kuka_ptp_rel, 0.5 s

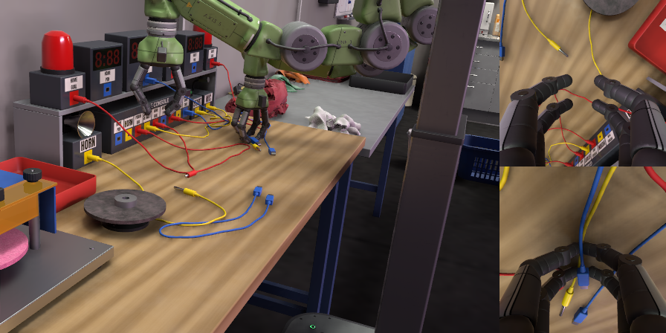R joints -23 -38 79 54 141 116 -74, 400 -62 13, 2 0 -100, -52 -86 -1, 0, tips 18 -9 144, 18 5 143, -18 13 145, -18 -13 145. L joints 29 -18 90 44 113 156 -67, 438 399 180, 0 0 -100, 87 50 0, 27, tips 19 22 147, 18 -21 146, -18 -21 146, -18 21 146. Torso joints 761. Base. Camera -148 1423 461, 32 -89 -32, -93 -37 9

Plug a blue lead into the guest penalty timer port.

R: PTP_REL {A1 0.51, A2 -1.60, A3 4.42, A4 1.02, A5 -3.53, A6 5.88, A7 0.19}
R: SET_thumb({thumb_x 0.0, thumb_y 2.0, thumb_z -1.2})
R: SET_index({index_x 0.0, index_y -3.2, index_z -2.3})
R: SET_middle({middle_x 0.0, middle_y -3.7, middle_z -2.3})
R: SET_ring({ring_x 0.0, ring_y 3.5, ring_z -2.3})
L: PTP_REL {A1 0.09, A2 -0.23, A3 0.13, A4 0.13, A5 0.03, A6 0.01, A7 -0.08}
L: GRIP(27.3)
